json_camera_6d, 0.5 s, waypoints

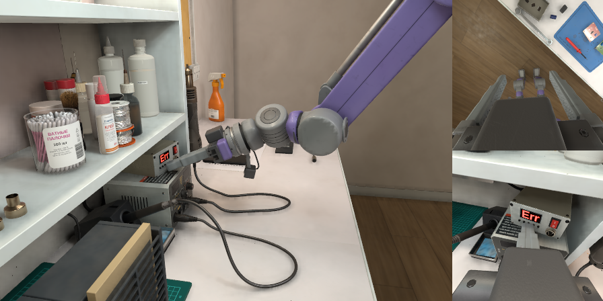R -118 32 756, -92 35 19, 7 -34 94, 0. L 222 146 84, 2 94 34, -54 -28 79, 80. Camera 1169, -2 -94 -34
{"right": {"position": [-0.118, 0.032, 0.756], "rotation": [-0.392, -0.872, -0.292, 0.065, -0.343, 0.937], "gripper": 0.000}, "left": {"position": [0.222, 0.146, 0.084], "rotation": [-0.841, 0.202, -0.502, -0.541, -0.275, 0.795], "gripper": 0.080}}

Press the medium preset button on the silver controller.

{"right": {"position": [-0.054, 0.001, 0.737], "rotation": [-0.395, -0.872, -0.290, 0.066, -0.341, 0.938], "gripper": 0.040}, "left": {"position": [0.222, 0.146, 0.084], "rotation": [-0.841, 0.202, -0.502, -0.541, -0.275, 0.795], "gripper": 0.080}}
